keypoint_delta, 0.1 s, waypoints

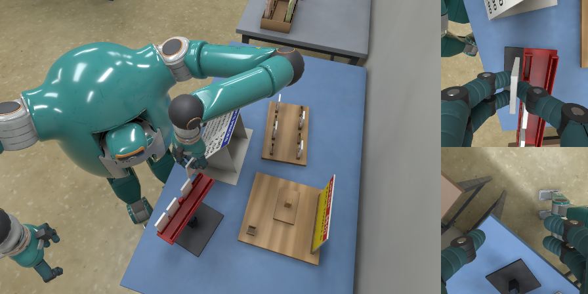R -398 715 144, 0 100 2, -49 -2 87, 60, tips 0 -39 145, 12 38 147, -12 38 147. L -83 691 381, -5 100 4, 85 7 -52, 0, tips 0 8 144, 12 -8 146, -12 -8 146. Base. Camera 959, 0 85 53, 100 0 0

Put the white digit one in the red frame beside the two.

R500500500502499495499500504t500500500i500500500m500500500 L502510499499500499499500499t500472482i500523487m500523488 B500500500
